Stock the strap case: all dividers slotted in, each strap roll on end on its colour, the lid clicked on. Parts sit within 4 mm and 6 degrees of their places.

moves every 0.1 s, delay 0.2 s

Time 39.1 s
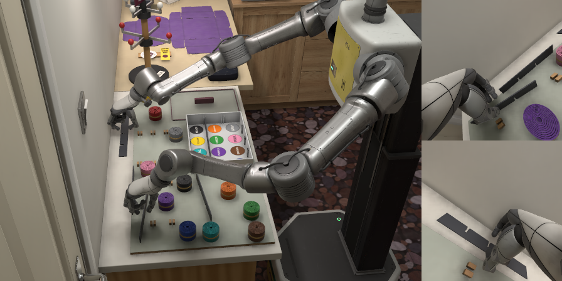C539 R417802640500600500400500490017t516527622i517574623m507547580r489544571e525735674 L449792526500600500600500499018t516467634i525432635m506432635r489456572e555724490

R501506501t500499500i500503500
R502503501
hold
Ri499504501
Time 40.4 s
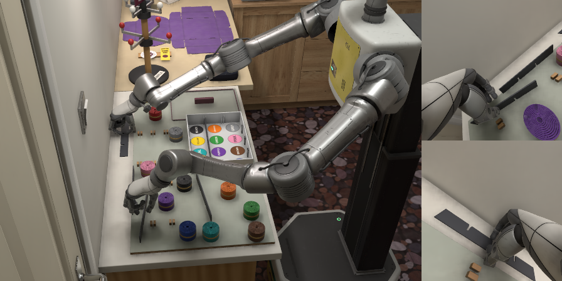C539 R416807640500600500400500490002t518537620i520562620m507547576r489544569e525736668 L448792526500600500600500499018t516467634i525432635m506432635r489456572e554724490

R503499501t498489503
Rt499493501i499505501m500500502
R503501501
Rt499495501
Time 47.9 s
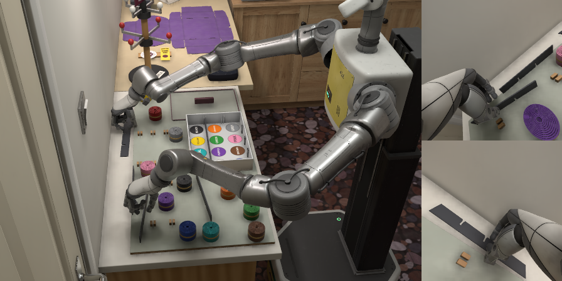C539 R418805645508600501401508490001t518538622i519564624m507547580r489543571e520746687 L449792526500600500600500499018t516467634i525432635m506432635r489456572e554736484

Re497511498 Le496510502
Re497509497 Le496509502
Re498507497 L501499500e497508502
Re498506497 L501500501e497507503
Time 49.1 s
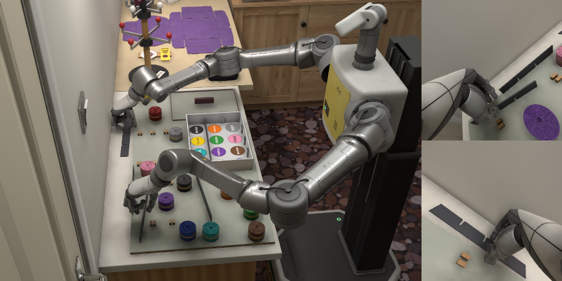C539 R418805645508600501401508490001t518538622i519564624m507547580r489543571e519753690 L449792526500600500600500499018t516467634i525432635m506432635r489456572e553743483

R498500499500499499500
R496500499500499498500
R497502499
R499503501501500499500
R501503500
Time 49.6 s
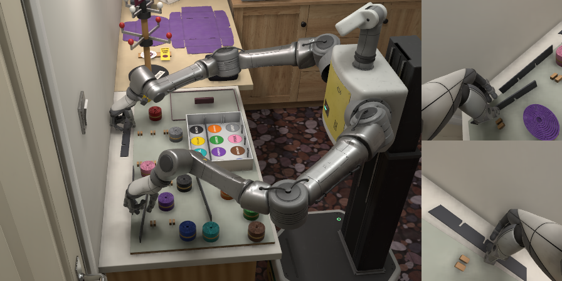C539 R417805645510600501401510489001t518538622i519564624m507547580r489543571e518753687 L449792526500600500600500499018t516467634i525432635m506432635r489456572e553743483

R502502500
hold
hold
R501499501
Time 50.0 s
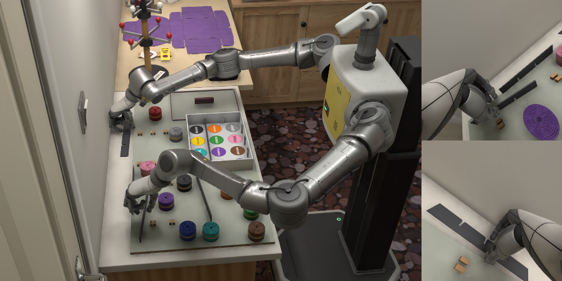C539 R417807645510599502401510489001t518538622i519564624m507547580r489543571e518753685 L449792526500600500600500499018t516467634i525432635m506432635r489456572e553743483

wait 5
R501500500
hold
R501499500
hold
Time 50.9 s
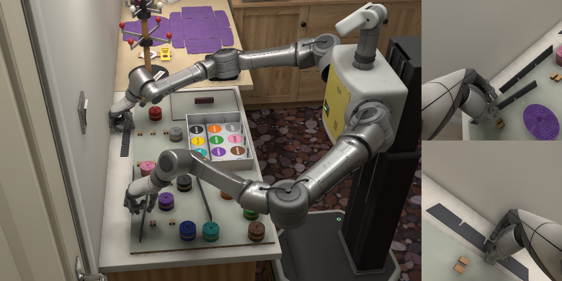C539 R416807645510599502401510489001t518538622i519564624m507547580r489543571e518753685 L449792526500600500600500499018t516467634i525432635m506432635r489456572e553743483

hold
R502500501500500498500
R503500501500500496500
R504500501500500494500
R506500501501500493500
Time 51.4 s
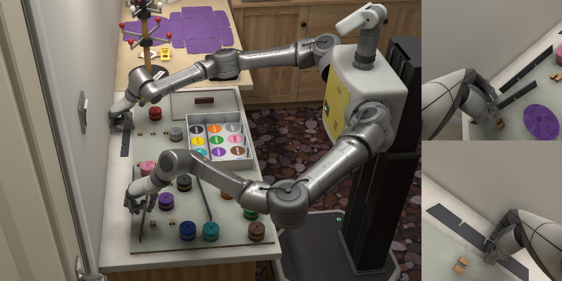C539 R416807645512599501401512489001t518538622i519564624m507547580r489543571e517752684 L449792526500600500600500499018t516467634i525432635m506432635r489456572e553743483

R507500501501500492500
R507500501501500492500
R506500500501500492500i500501501
R506499501501500493500
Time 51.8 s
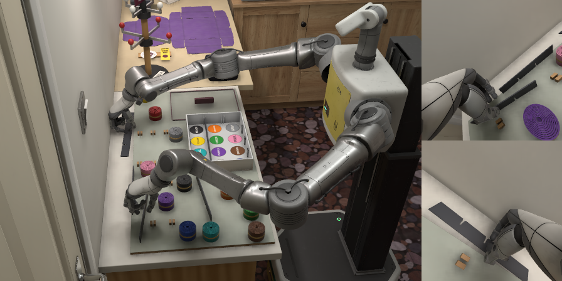C539 R418807645522597502403522489001t518538622i519563623m507547580r489543571e516750679 L449792526500600500600500499018t516467634i525432635m506432635r489456572e553743483

hold
R505500501501500498500
Ri499501501
hold
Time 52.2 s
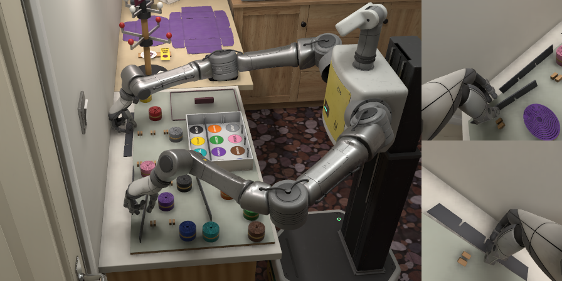C539 R419807645529596503405530490001t518538622i519563623m507547580r489543571e514746670 L449792526500600500600500499018t516467634i525432635m506432635r489456572e553743483

hold
R505501501
R507501501500500499500
R508501502i499502501
R508501502
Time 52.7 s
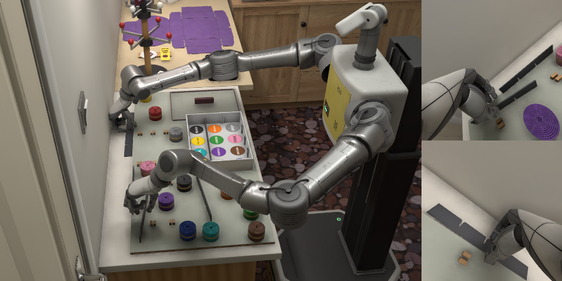C539 R419807645530595503405530490001t518538622i519563623m507547580r489543571e514746669 L449792526500600500600500499018t516467634i525432635m506432635r489456572e553743483

R507501502500500499500
R507502502i500499501
Ri500497501
R506503502500500499500i500496500
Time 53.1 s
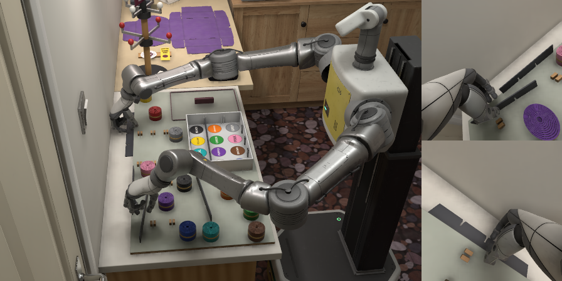C539 R421806645531595503405531489003t518538622i518567624m507547580r489543571e515747672 L449792526500600500600500499018t516467634i525432635m506432635r489456572e553743483

Ri501495500
Ri501494499
R505503502i501493499
R505502502
R505501502i501492498
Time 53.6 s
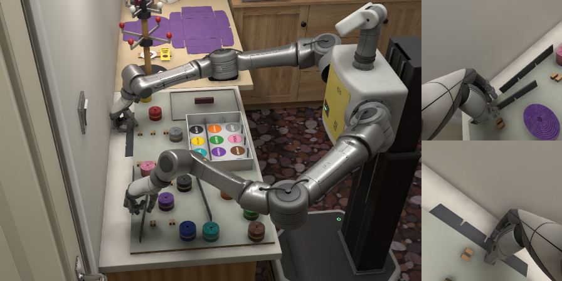C539 R421806645531595503406531489003t518538622i518568625m507547580r489543571e515747673 L449792526500600500600500499018t516467634i525432635m506432635r489456572e553743483

R506499502
R506498502i501491497
R505496502
R505495502i502489496
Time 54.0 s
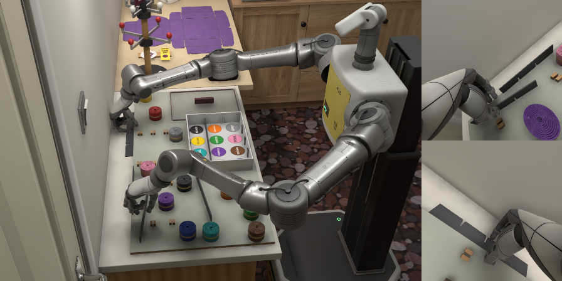C539 R421806645531595503406532489003t518538622i518567626m507547580r489543571e515746673 L448792526500600500600500499018t516467634i525432635m506432635r489456572e553743483

Ri502489495
R505498502i502488494
Ri502487494
hold
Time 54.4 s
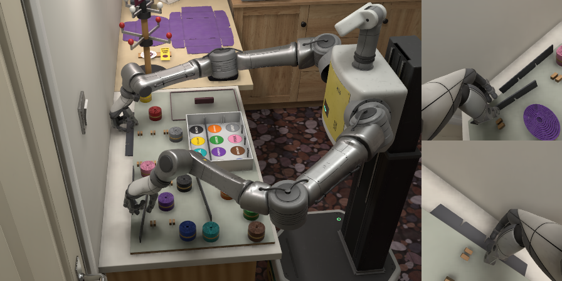C539 R421804645532595503406532489003t518538622i518568626m507547580r489543571e515746673 L448792526500600500600500499018t516467634i525432635m506432635r489456572e553743483

Ri502488495
Ri502488495
Ri502487495
hold
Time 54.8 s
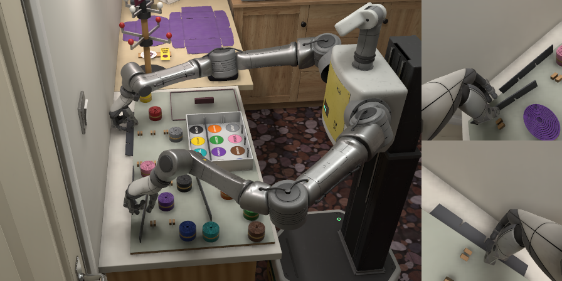C539 R421804645531595503406532489002t518538622i518566624m507547580r489543571e515746673 L448792526500600500600500499018t516467634i525432635m506432635r489456572e553743483

hold
hold
Ri502488496
hold
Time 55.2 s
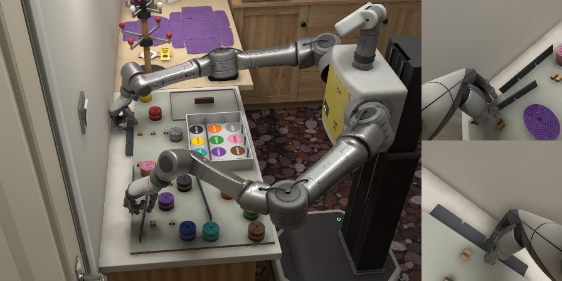C539 R421804645531595503406531489001t518538622i519564623m507547580r489543571e514745673 L448792526500600500600500499018t516467634i525432635m506432635r489456572e553743483

R507500501
R507497501
R508495501i501492497
R508496501i500497499
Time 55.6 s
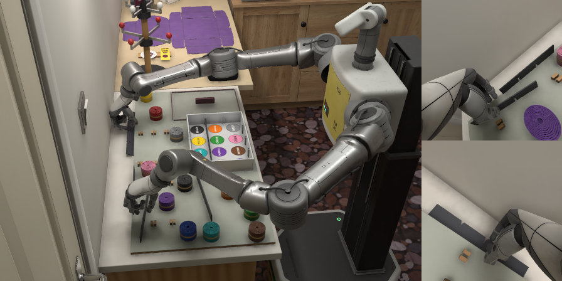C539 R421803645531595503406532490000t518538622i519561622m507547580r489543571e515745673 L448792526500600500600500499018t516467634i525432635m506432635r489456572e553743483

R507496501i499502502
R506496501i499505503
R506496501i498506503
R506497501i498507503
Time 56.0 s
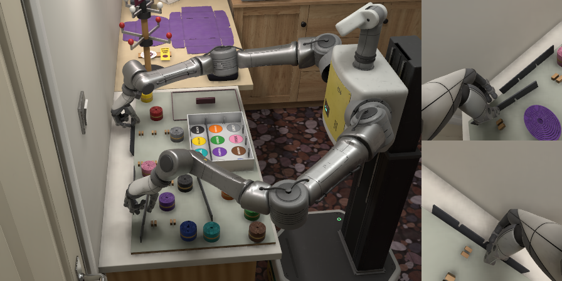C539 R423802645532595503406532490000t518538622i520554619m507547580r489543571e515746677 L449792526500600500600500499018t516467634i525432635m506432635r489456572e553743483

Ri498507503
Ri498507503
hold
Ri499505502
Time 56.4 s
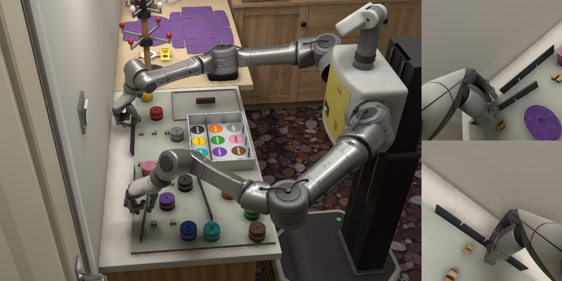C539 R424800645532595504406532489000t518538622i519560622m507547580r489543571e515746680 L449792526500600500600500499018t516467634i525432635m506432635r489456572e553743483

hold
R503500502
hold
hold
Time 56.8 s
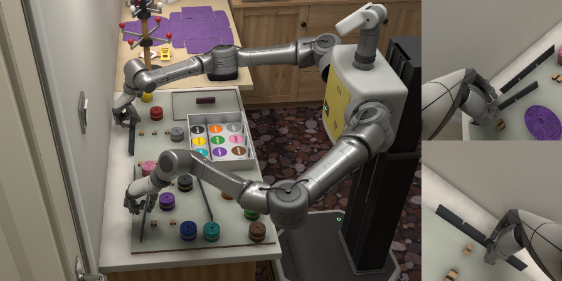C539 R424800645532595503406532489002t518538622i518566624m507547580r489543571e515746679 L449792526500600500600500499018t516467634i525432635m506432635r489456572e553743483

Ri500499500
hold
Ri500498500
Ri500498500
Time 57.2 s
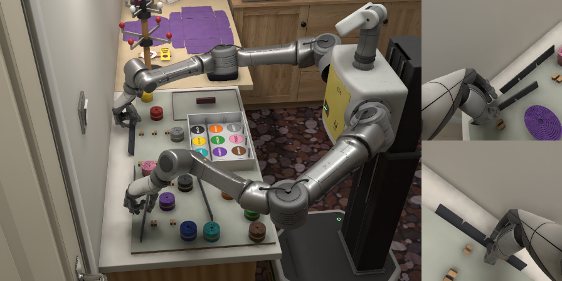C539 R424800646532595503406532489003t518538622i518566624m507547580r489543571e515746680 L449792526500600500600500499018t516467634i525432635m506432635r489456572e553743483

Ri500498500
R505499501i500498500
R507498501
R508497501
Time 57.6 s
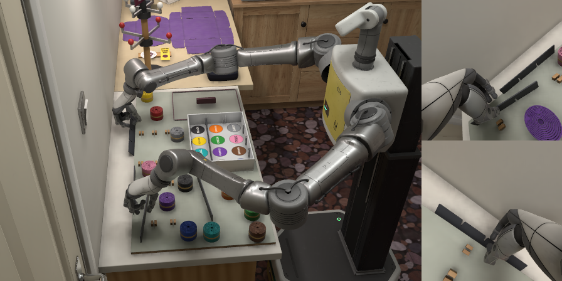C539 R424800646532595503406532490002t518538622i518565624m507547580r489543571e515746680 L449792526500600500600500499018t516467634i525432635m506432635r489456572e553743483

R508498501
R508498501
R508498501
R507499501
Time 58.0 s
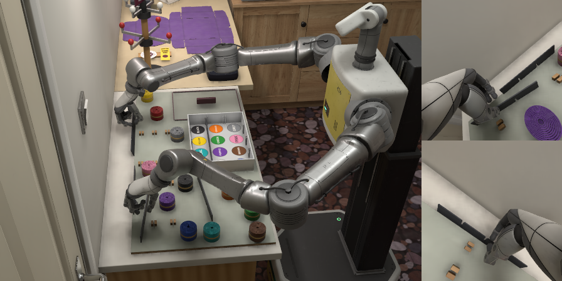C539 R426799646532595503406532490001t518538622i519563623m507547580r489543571e516747683 L449792526500600500600500499018t516467634i525432635m506432635r489456572e553743483

R505499501
Ri499501501
Ri499502501
hold
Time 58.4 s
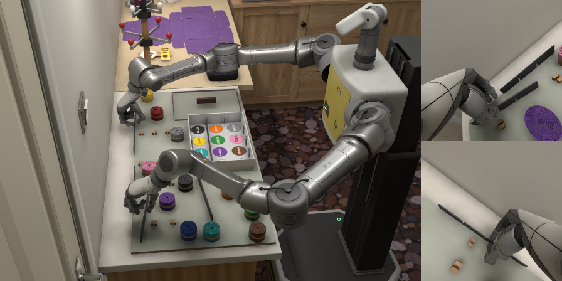C539 R428799646532595503406532489001t518538622i519563624m507547580r489543571e517747687 L449792526500600500600500499018t516467634i525432635m506432635r489456572e553743483

hold
hold
R502499500
R502497500
R501494501i499502500
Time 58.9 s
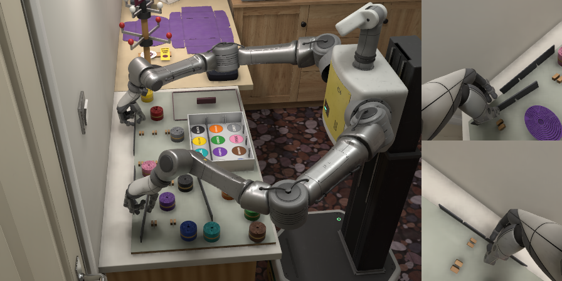C539 R428799646532595503406532489001t518538622i519563624m507547580r489543571e517747686 L449792526500600500600500499018t516467634i525432635m506432635r489456572e553743483

R501491501i500501500
R501486501500500503500i500500499e500493503
R500483501499500508500
R499487503498501515500i500499500
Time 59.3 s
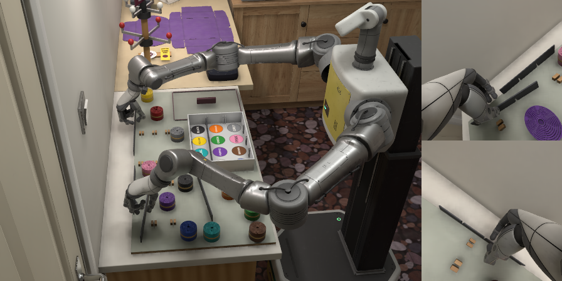C539 R428797646532595503406532490002t518538622i518565624m507547580r489543571e517746687 L449792526500600500600500499018t516467634i525432635m506432635r489456572e553743483

R499495504498501519500
R499500504498500519500
R499500503498500515500
R500500501498500509500
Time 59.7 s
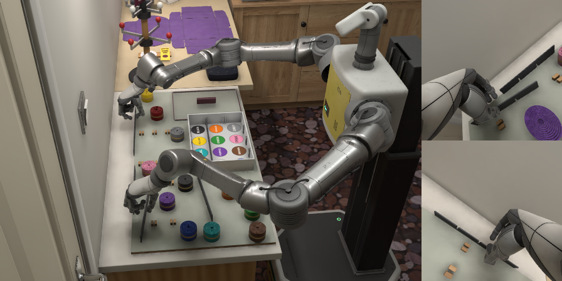C539 R427793647510599502401511490001t518538622i519564624m507547580r489543571e520748697 L449792526500600500600500499018t516467634i525432635m506432635r489456572e553743483

hold
hold
hold
hold
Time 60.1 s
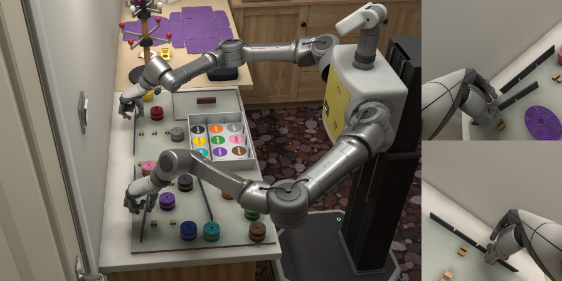C539 R426793647500600500401500490001t518538622i519564624m507547580r489543571e523752703 L449792526500600500600500499018t516467634i525432635m506432635r489456572e553743483

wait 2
Rt499496504i500507505m499500506
Rt496482511i500522512m499503523
Rt493465512i503537511m497526546
Rt493459506i506538504m500560547
Ri506524499m499561529
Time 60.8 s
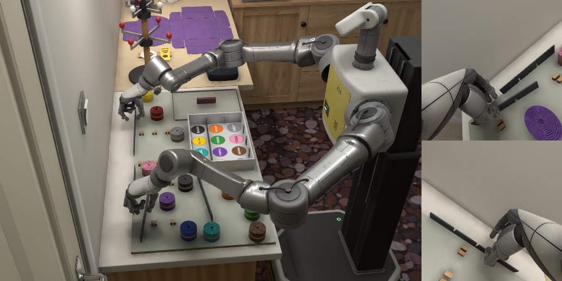C539 R426793647500600500401500490020t515527631i518580634m507547596r489543571e523752703 L449792526500600500600500499018t516467634i525432635m506432635r489456572e553743483

Ri505511498m503534508
Rt499495498m502515499
Rm501505500
Ri500501500
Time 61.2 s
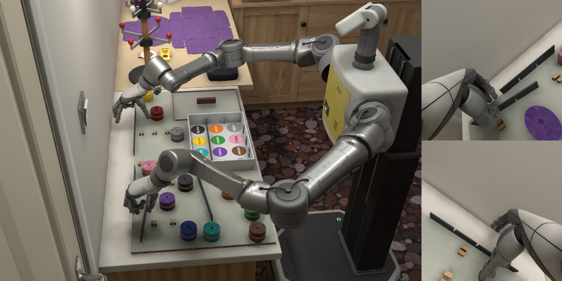C539 R426793647500600500401500490101t509492634i525611635m506607636r489543571e523752703 L449792526500600500600500499018t516467634i525432635m506432635r489456572e553743483

Rt500499500 L501500500
Re499497497 Le498500503
Re500495496 Le498498504
R501499501
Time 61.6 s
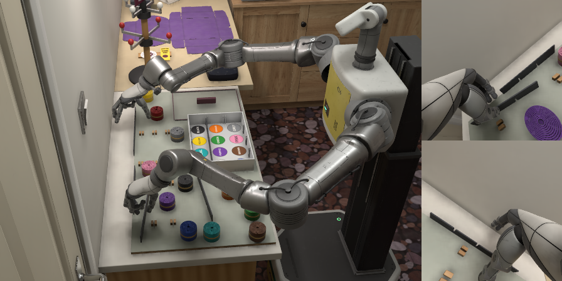C539 R426793647500600500401500490104t509490633i526613635m506612636r489543571e523752703 L449793526500600500600500499018t516467634i525432635m506432635r489456572e553743483

Re500495495 Le498496504
Re500493495 Le498494504
R501499500e501491495 Le498492505
Re501492494 Le498494505
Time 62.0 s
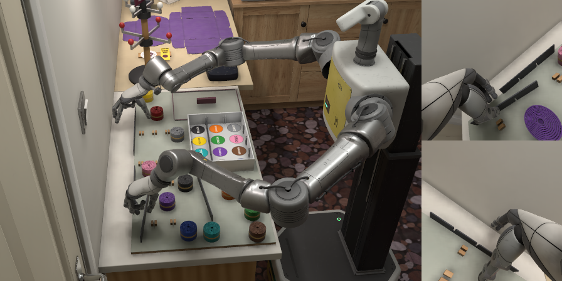C539 R426793647500600500401500490104t509490633i526613635m506612636r489543571e524750703 L448792526500600500600500499018t516467634i525432635m506432635r489456572e553741483

Re501491494 Le498492505
Re501490493 Le498492505
Re501490493 Le498492506
Re501490493 Le498492506
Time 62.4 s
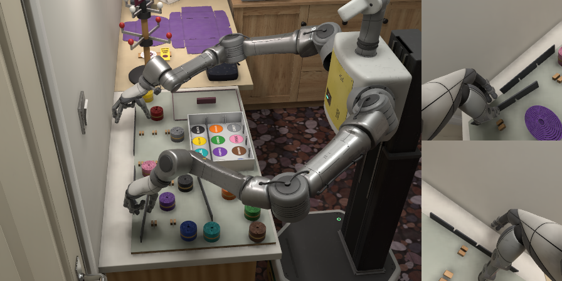C539 R426793647500600500401500490104t509490633i526613635m506612636r489543571e524746702 L449792526500600500600500499018t516467634i525432635m506432635r489456572e554737484

Re501491492 Le498492506
Re501490492 Le498492507
Re501489492 Le498491507
Re501489491 Le498492507
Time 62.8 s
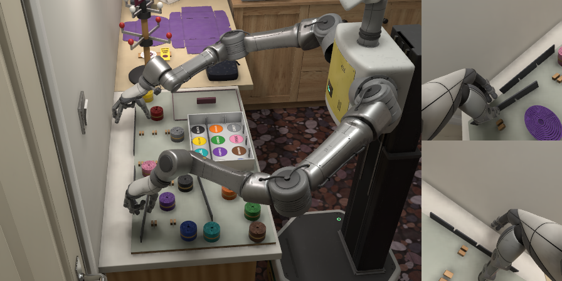C539 R426793647500600500401500490104t509490633i526613635m506612636r489543571e525742701 L449792526500600500600500499018t516467634i525432635m506432635r489456572e554734485

Re501490491 Le498492508
Re501489490 Le498491508
R502499501e501490491 Le498492508
Re500491491 Le498494507
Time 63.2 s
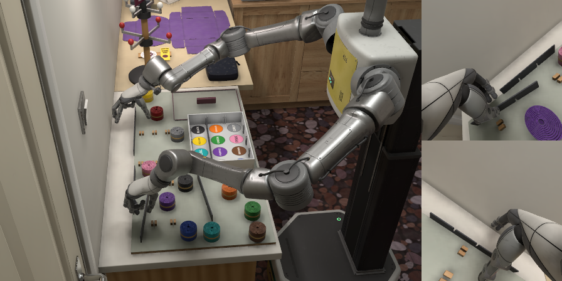C539 R426793647500600500401500490104t509490633i526613635m506612636r489543571e526737699 L448792526500600500600500499018t516467634i525432635m506432635r489456572e554729487

Re500494492 Le498496506
R501498500 L501498500
Re499497494 Le497498504
hold
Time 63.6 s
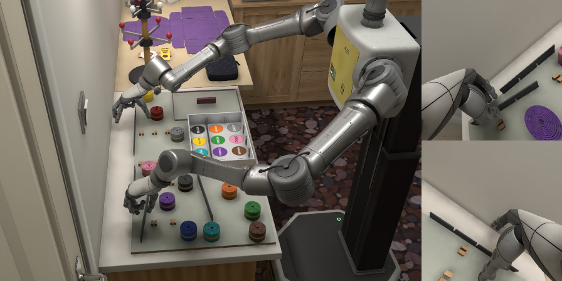C539 R426793647500600500401500490104t509490633i526613635m506612636r489543571e527733697 L449793526500600500600500499018t516467634i525432635m506432635r489456572e554726489

hold
L502499501
hold
hold
R503502500t500503501i500499501
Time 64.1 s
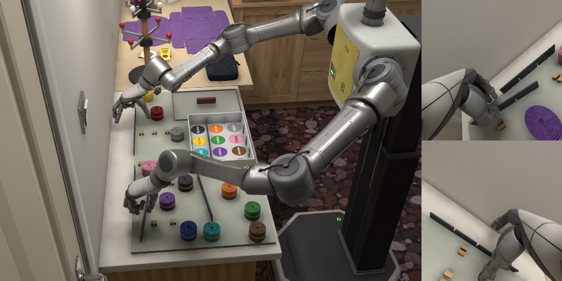C539 R426793647500600500401500490104t509490633i526613635m506612636r489543571e527733697 L449793526500600500600500499018t516467634i525432635m506432635r489456572e554726489

R504505501t501506501i500496501m500496500
Rt501509501i500493501m500493500
Rt502510500i500491500m500490500
R501499500t502509500i500490500m500489500
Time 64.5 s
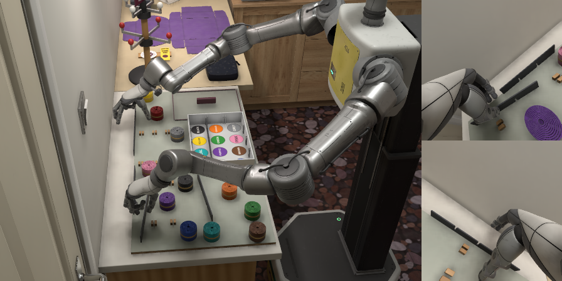C539 R426795648500600500401500490099t509495634i526610635m506610636r489543571e528734697 L449793526500600500600500499018t516467634i525432635m506432635r489456572e554726489

Rt501509500i500490500m500489500
Rt501509500i500490500m500489500
Rt502510500i500490500m500489500
Rt502509500i500490500m500489500
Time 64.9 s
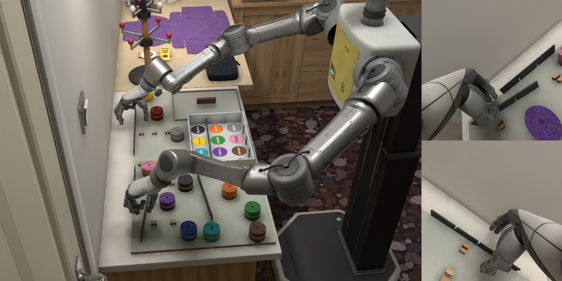C539 R426795648500600500401500490074t511506634i526596636m506596636r489543571e528734697 L449792526500600500600500499018t516467634i525432635m506432635r489456572e554726489

Rt502509500i500490500m500489500
Rt501509500i500489500m500489500
R501499500t502509500i500489500m500490500
Rt502509500i500489500m500490500
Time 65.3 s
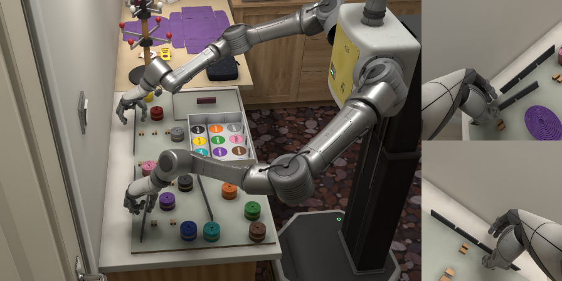C539 R426795648500600500401500490049t513518634i526583636m506582636r489543571e528734697 L449792526500600500600500499018t516467634i525432635m506432635r489456572e554726489

Rt502510500i500494500m500494500
Rt501505500i500494500m500494500
Rt501503500
R502500500i500497499m500498499
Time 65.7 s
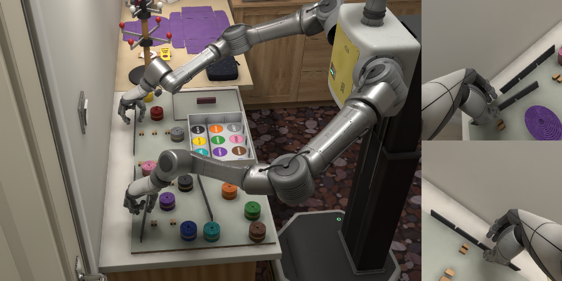C539 R426795648500600500401500490026t515529634i526572636m506571636r489543571e528734697 L449792526500600500600500499018t516467634i525432635m506432635r489456572e554726489

Rt500506499i500496499m500497499r500500498
Rt500502500i500499500m501500500r500500501
Rt500502500i500499500m500499500r500500501
R501499501t500499500i500501500m500501500r500500501
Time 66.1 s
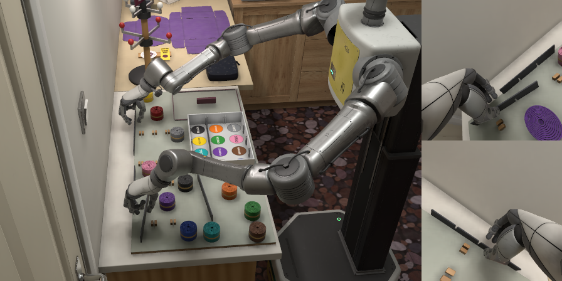C539 R426796647500600500401500490018t516533634i526567635m506567635r489543570e528734697 L449792526500600500600500499018t516467634i525432635m506432635r489456572e554726489

Ri500501500
hold
R501499500
R501500500
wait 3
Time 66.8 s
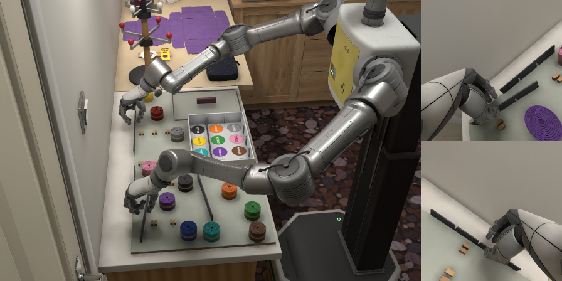C539 R426796648500600500401500490019t516533634i526568635m507568635r489543572e528734697 L449792526500600500600500499018t516467634i525432635m506432635r489456572e554726489

R502499500
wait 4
R501505500t500502500i500497500m500497500
R501510500501501500500t501504500i500495500m500496500
R501512500i500495500m500496500
R501509500t500503500i500495500m500495500
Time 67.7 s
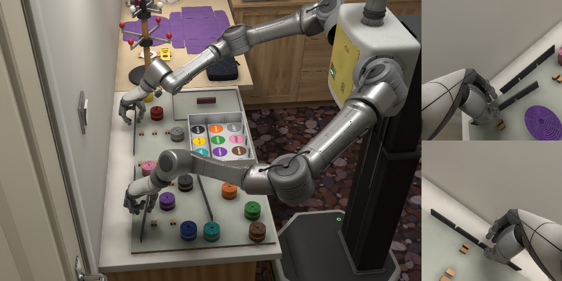C539 R426797648500600500401500490018t516533634i526567635m507568635r489543572e528735697 L449792526500600500600500499018t516467634i525432635m506432635r489456572e554726489

R502505501t500503500i500495500m500496500
Ri500495500m500495500
Rt500503501i500494500m500495500
Rt500503501m500495500
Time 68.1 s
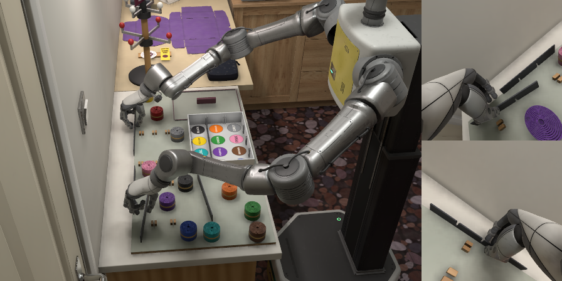C539 R426801647500600501400500491008t516537634i526561636m507562635r489543572e528737695 L448793526500600500600500499018t516467634i525432635m506432635r489456572e554726489

Rt501504500m500496500
Ri499497499m500499500
Rt501510497i498494498m500497498r500500498
Rt502516494i498491496m500494496r500500497
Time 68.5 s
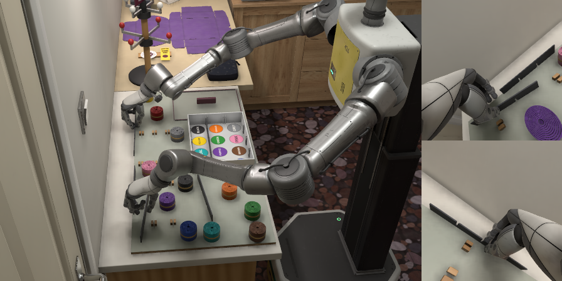C539 R426801648500600501400500491001t517540635i526556636m507557636r489543572e528737695 L449792526500600500600500499018t516467634i525432635m506432635r489456572e554726489

Rt502518493i498491496m499493496r500500497
Rt502518493i497490496m499492496r500500497
R502492500t501517494r500500497
R502484500t501517494i497489496r500500497
